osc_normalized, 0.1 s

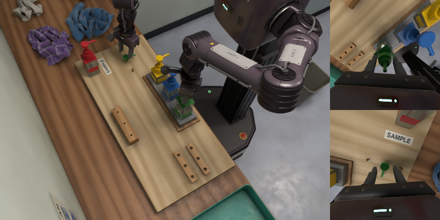R 452 -269 95, 11 0 -99, 35 -94 4, 46. L 377 105 199, 0 -1 -100, -69 -73 0, 46. Base. Camera 770 558 1168, -26 -40 -88, -86 50 3

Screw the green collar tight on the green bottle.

[0.000, 0.000, 0.000, 0.000, 0.000, 0.000, 0.16, 0.000, 0.000, 0.000, 0.000, 0.000, 0.000, 0.40, 0.000, 0.000, 0.000]
